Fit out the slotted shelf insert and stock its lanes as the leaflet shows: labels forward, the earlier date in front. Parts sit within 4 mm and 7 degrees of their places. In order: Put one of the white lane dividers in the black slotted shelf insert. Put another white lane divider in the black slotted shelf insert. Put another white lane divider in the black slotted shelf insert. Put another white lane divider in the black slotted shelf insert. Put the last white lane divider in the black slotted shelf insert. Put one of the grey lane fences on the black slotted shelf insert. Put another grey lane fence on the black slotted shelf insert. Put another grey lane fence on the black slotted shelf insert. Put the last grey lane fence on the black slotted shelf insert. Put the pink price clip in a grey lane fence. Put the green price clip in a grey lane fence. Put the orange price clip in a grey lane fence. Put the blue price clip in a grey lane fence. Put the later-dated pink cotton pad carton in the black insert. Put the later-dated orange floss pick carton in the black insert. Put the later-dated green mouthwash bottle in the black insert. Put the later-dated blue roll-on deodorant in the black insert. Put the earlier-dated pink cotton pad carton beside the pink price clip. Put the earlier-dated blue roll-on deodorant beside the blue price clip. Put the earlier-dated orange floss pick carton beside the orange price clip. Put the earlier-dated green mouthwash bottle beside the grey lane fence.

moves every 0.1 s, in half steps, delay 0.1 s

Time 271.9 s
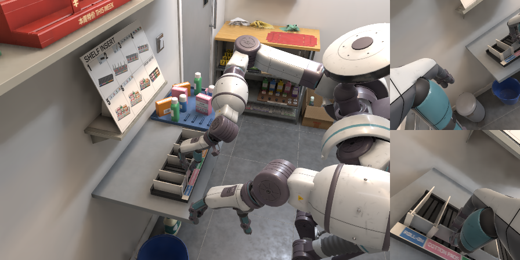C538 R495727474492600501405493531000t520549653i528566655m505568654e559641571 L521681375500600500594500467119t522514652i530370654m506370654e642607307

R499512502
R499512502
R500508500
R500506500
R500502500
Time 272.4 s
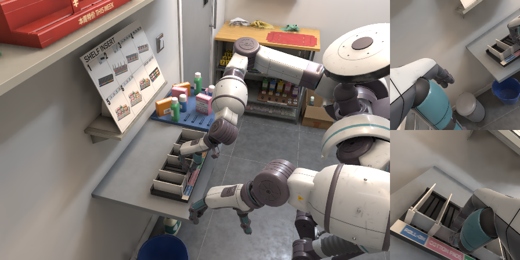C538 R495729474492600501405493531000t520549653i528566655m505568654e559643571 L521682375500600500594500467119t522514652i530370654m506370654e642607307

hold
hold
R500500500t501511496i501492497m500496498
R500498500t500499500i500499500m500499500
Ri500501500m500501500
Ri499501500
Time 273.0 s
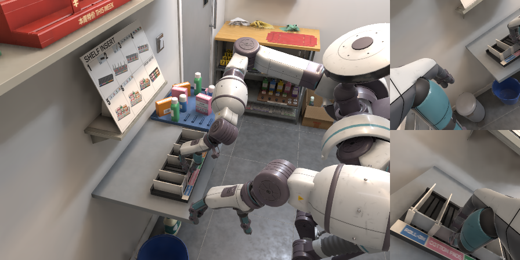C538 R495729474493600501405493531000t520548653i529566655m505568654e559643571 L521682375500600500594500467119t522514652i530370654m506370654e642607307

Rt500500499m500501500
Ri500501500m500502500
Rt500496500i500505500m500505500
Rt501494500i501508499
Rt501496501i501505500
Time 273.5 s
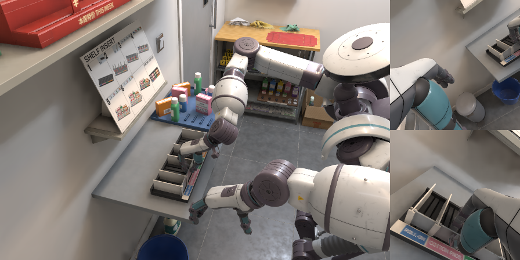C538 R495729474492600501405493531004t520546652i528569655m505571654e559643571 L521682375500600500594500467119t522514652i530370654m506370654e642607307

Ri501502500
R500490500
R500470500e504480501
R500452513500502500500m501501500e513468512
R504450537500510500500e522464525
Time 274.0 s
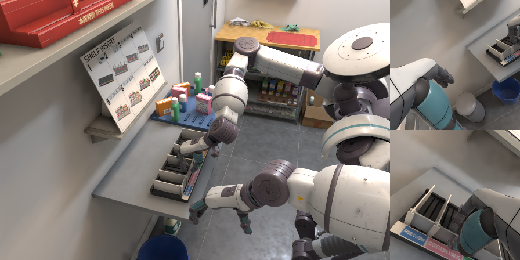C538 R495727474493600501405493531012t521542653i529574655m505574654e559641571 L521682375500600500594500467119t522514652i530370654m506370654e642607307

R506462569499516498500t500499500i500501500m500501500e532474541
R507476594499522498500m500501500e541486558
R506484612499526498500t500498500i500502500m500502500e547490564
R506490617501530498500e548494563
R505488616501530498500t500498500i500502500m500502500e550492561
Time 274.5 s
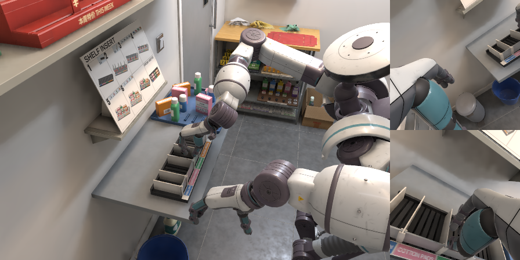C538 R496718492493600501411494544015t521540653i529575655m506576654e567636583 L521682375500600501594500467119t522514652i530370654m506370654e642607307

R505486614501528498500e551498559
R503482616501528498500t500498500i500502500m500501500e552494555
R505488616501528498500m500501500e553498554
R505488616501528498500t500498500m500502500e552498549
R505488616501528498500i500501500e554494548
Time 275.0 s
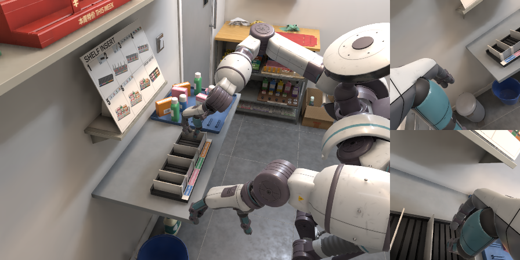C538 R497715521495600501424495565020t521538653i530578655m506578654e581635598 L521682375500600501594500467119t522514652i530370654m506370654e642607307

R504486618501530498500i500502500e552496543
R505486616501530498500m500501500e550500540
R505486616500528500500t501498500m500502500e551502538
R506488617501528498500i500501500e548498533
R506486617501528498500i500502500e545502530
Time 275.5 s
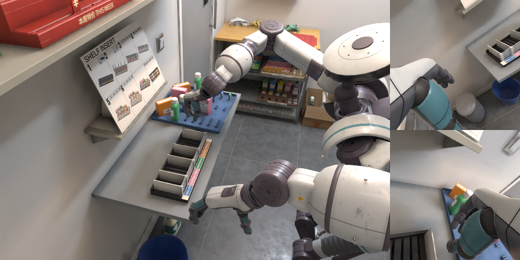C538 R498711550496600502443497582024t521536653i530580655m506580654e594635609 L521682375500600501594500467119t522514652i530370654m506370654e642607307

R506484617500528500500t500499500i500501500m500501500e546500528
R506486617500528500500t500498500i500502500m500501500e542500525
R506486617500528500500i500501500m500501500e539500522
R507486615501528498500t500498500i500502500m500502500e537504522
R507488615500528500500e532506518
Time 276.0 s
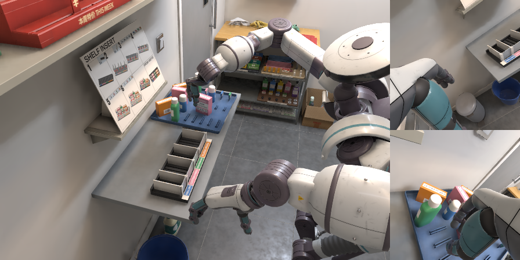C538 R499708580497600501464498593029t521533653i530582655m506582654e605635617 L521681375500600501594500467119t522514652i530370654m506370654e642607307

R507486615500528500500t500499500m500502500e529502515
R509486616500528500500t500499500i500501500e524500511
R509484616500528500500t500498500i500502500m500501500
R509486616500528500500i500501500m500501500
R508484613500528500500t500498500i500502500m500502500e511500505
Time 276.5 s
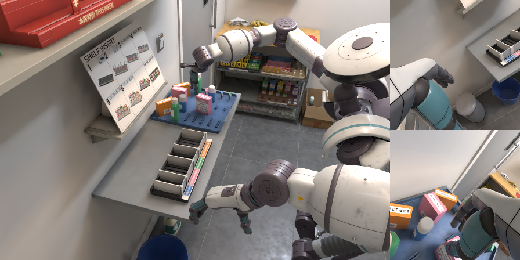C538 R501704609498600500488500599032t521532653i530585655m506585654e613636621 L521682375500600501594500467119t522514652i530370654m506370654e642607307

R508486613502528501500i500501500
R508484613502528501500t500498500i500502500m500502500
R510488612500530500500i500501500m500501500e494502498
R508484611500530500500t500498500i500502500m500501500
R508484611502528501500i500501500m500501500
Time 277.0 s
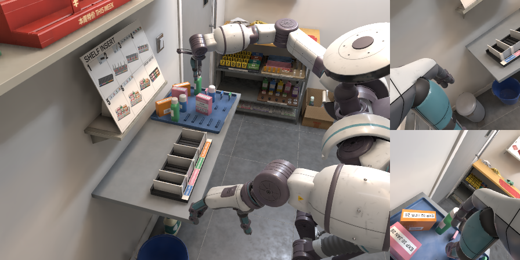C538 R502701638499600499513501599037t521529653i530587655m506587654e614637622 L521682375500600500594500467119t522514652i530370654m506370654e642607307

R506494596502524499500
R504512568502516501500
R502522536502510501500
R502516515
hold
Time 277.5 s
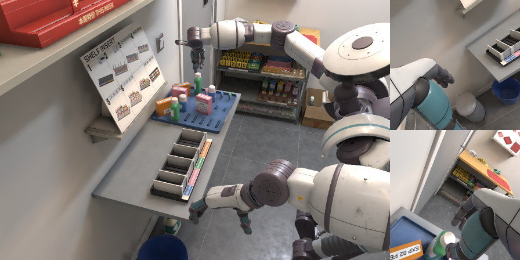C538 R504701659499600499531501595039t521528653i530588655m506588654e611639621 L521682375500600500594500467119t522514652i530370654m506370654e642607307

hold
hold
R499518498t501500500i500499500m500499500e496500499
R499536498500502500500t501502500i500498500m500498500e496506499
R499544498t500503500m500499500
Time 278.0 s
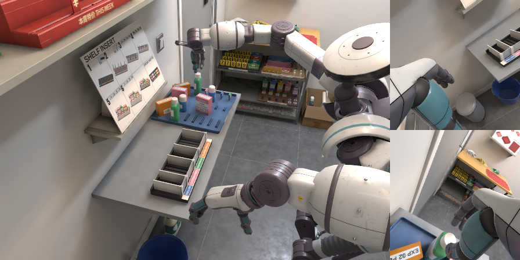C538 R504702659499600500532500595039t521528653i530588655m506588654e611640621 L521682375500600500594500467119t522514652i530370654m506370654e642607307

R498538499t501510498i500495499m500498499
R500530500t500502500i500497500m500497500
R500518500t500503500i500496500m500495500
R500510500t499496501i500497501
Ri500495500m500500501
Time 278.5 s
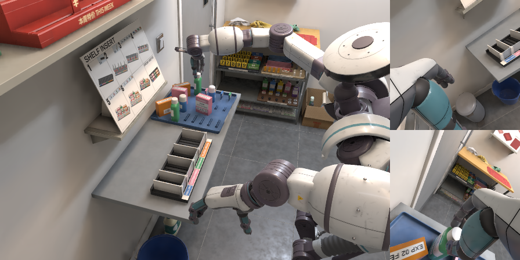C538 R503711659499600500532501595029t522534653i530583654m506584654e610643621 L521682375500600500594500467119t522514652i530370654m506370654e642607307

Rt500499500i500499500m500499500
R500500500t501510498i500495498m500497499
Rt501517496i500491497m500494498
Rt501510498i500494498m500497499
Rt501511497i500493498m500496498
